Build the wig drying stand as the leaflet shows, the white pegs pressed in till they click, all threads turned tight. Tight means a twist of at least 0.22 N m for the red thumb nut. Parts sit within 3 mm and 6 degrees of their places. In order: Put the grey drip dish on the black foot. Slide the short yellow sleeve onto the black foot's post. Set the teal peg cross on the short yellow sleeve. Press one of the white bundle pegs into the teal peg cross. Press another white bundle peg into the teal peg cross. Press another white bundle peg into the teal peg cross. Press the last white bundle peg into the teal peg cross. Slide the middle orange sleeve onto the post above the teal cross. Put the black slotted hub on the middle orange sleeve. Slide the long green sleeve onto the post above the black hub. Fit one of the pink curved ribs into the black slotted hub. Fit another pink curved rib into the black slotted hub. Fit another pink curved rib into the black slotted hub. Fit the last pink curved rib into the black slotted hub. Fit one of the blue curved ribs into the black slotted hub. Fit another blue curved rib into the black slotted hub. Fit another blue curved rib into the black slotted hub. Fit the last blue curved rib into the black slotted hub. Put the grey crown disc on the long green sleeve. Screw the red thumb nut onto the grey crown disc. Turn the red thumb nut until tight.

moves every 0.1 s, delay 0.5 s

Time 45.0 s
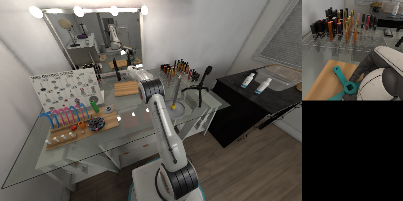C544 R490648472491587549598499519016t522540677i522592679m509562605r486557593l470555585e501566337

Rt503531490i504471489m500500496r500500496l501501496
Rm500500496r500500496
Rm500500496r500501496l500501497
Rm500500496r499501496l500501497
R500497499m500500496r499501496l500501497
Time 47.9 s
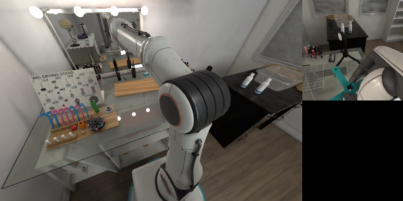C544 R509567401508586550598501482014t521542676i522590678m510564589r486561579l469559572e522529280

R540513473499507499500
R534514480498506499500
R523510487
R512506493499503499500
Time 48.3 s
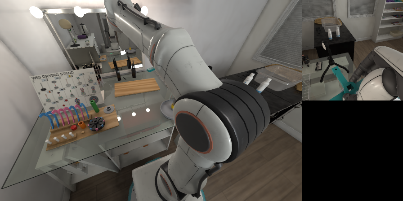C544 R519556383514586549596501471014t521542676i522590678m510564589r486561579l469559572e528529268

R506502497t505531490i505471490
hold
hold
R500500500
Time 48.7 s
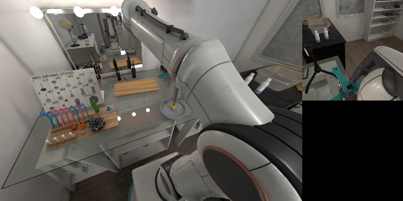C544 R535560373518586547593501464014t521542676i522590678m510564589r486561579l469559572e533530257

hold
hold
R500500500
hold
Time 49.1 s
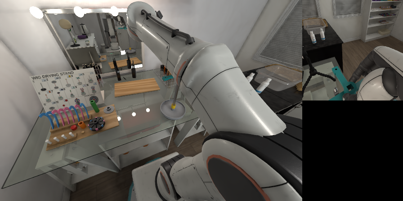C544 R537561372519586547592500462014t521542676i522590678m510564589r486561579l469559572e533530257

R500500500
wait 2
R502500503
R504500507
R507500513
R510500517501501499500
R511502518
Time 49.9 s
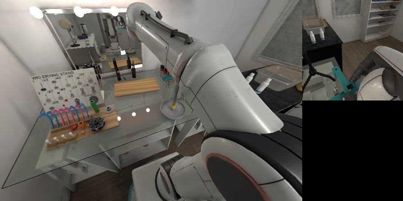C544 R537562372520586546592500462014t521542676i522590678m510564589r486561579l469559572e533530257

R509504515501501499500
R506506510
R503508505
R501509501
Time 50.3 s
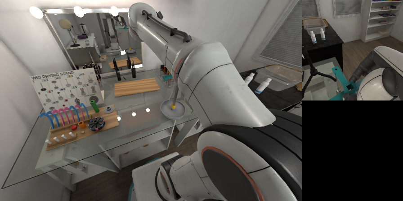C544 R539562376520586546592500461014t521542676i522590678m510564589r486561579l469559572e531529261

R501511500
R500511500
R500513499
R500514499
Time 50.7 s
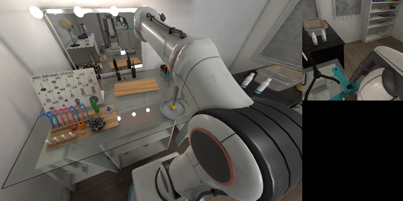C544 R542564382521586547592499460014t521542676i522590678m510564589r486561579l469559572e529529264

R501518500
R500526501
R499532500
R499537500
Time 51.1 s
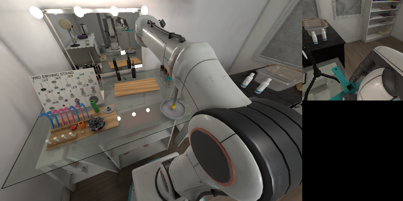C544 R542570382521586547592499460014t521542676i522590678m510564589r486561579l469559572e529529263

R500541500
R500543501
R499543501
R499542501
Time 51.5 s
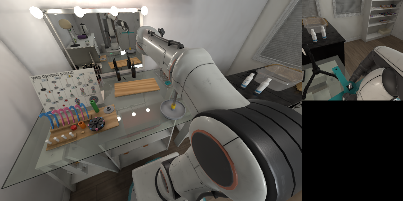C544 R543579382522586547592499460013t522542676i522591678m510564589r486561579l469559572e530529263

R499542501
R500543501
R499541502
R499536502
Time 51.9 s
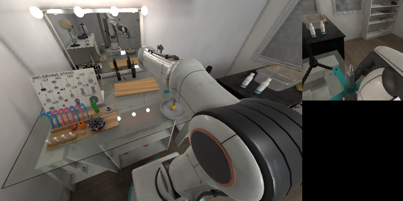C544 R543597382522585547592499460013t521543676i522591678m510564589r486561579l469559572e529529265

R499530502
R500523502t505528490
R499515502
R499508502
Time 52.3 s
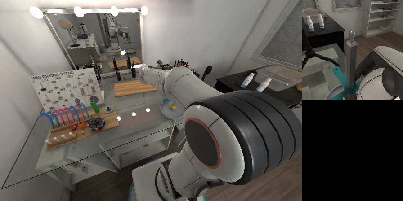C544 R543616382522585547591499460013t521543676i522591678m510564589r486561579l469559572e527529270

R499504502
hold
hold
hold
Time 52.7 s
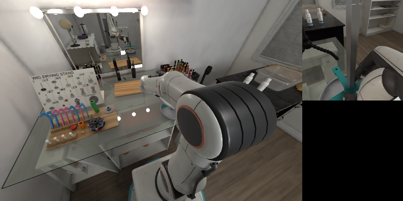C544 R543628382522586547591499459013t521543676i521591678m510564589r486561579l469559572e526529274

Rt502514496i502484495
Rt499500500i500499500
Rt500499500i500501500
Rt500498500i500501500
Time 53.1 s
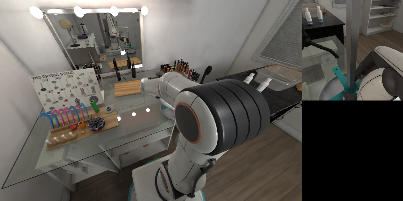C544 R543630382522586547591499460013t522543676i521592678m510564589r486561579l469559572e526529275

Rt501498500i501501500
Rt500497500i500501500
Rt500491500i500506499m500499506r500498505l501498503
Ri500507499m500498510l500498504
Rm499497511r500497510l501497508
Ri500501500m499500509l500499505
R500498498m499501506r500500505
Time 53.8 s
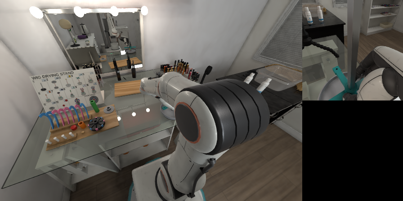C544 R542630382522586547592499460018t522541676i521596679m510564589r486561579l469559572e526529275

R499496495i500498500m500500503r500500503l501500502
R496492489t500499501m500500502r500500503l501500502
R492487482l501500502
R484484477499497501500t500504500i500495500r500499502l501499503
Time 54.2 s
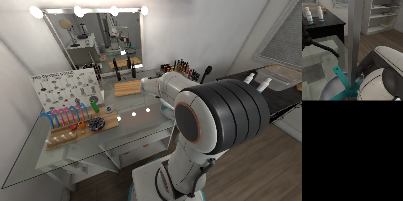C544 R542630382521586547592499460028t521533676i521603678m509561600r486558587l469556579e526529275

R474485475498493501500t500510500i500490500m500501501
R463488476496487501500t500512500i500488500
R452493478494482501500t500511500i500488500l500500501
R444497480493478501500t500502499i500497499
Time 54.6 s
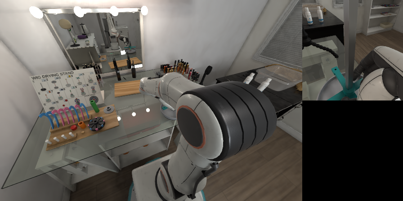C544 R541628379521586547592499460028t521532676i521602678m509561604r486558592l470556582e527529269

R439499483492475500500t501511497i502488497m500500497r500501497l500501498
R437499483491474500500t500502500i500497500m500500501r499500500l501500500
R436499483491473500500t500501501i500499501m500500501l500500501
R435500483492473499500t499498502i499502502r500500502
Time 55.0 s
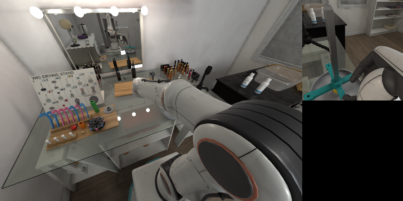C544 R527622369514587546597499474014t521542677i522592678m509562605r486557594l470555584e534530259

R435500484492473499500t500509497i501491497m500500498r500501499l500500499
R435500484492473498500t500501500i500499500m500499500r501500500l501500500
R434498483493473498500m500499500
R434499483493473497500m500500501r500500501
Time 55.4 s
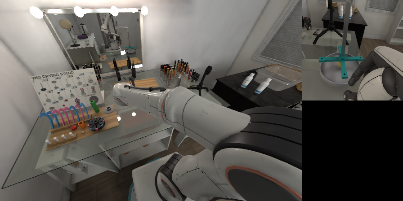C544 R500621360500592538599496510002t522549676i523583677m509562605r486557593l470556584e538530260

R434499483494473496500
R434499483495473496500
R433499483495473495500
R432499483495473495500
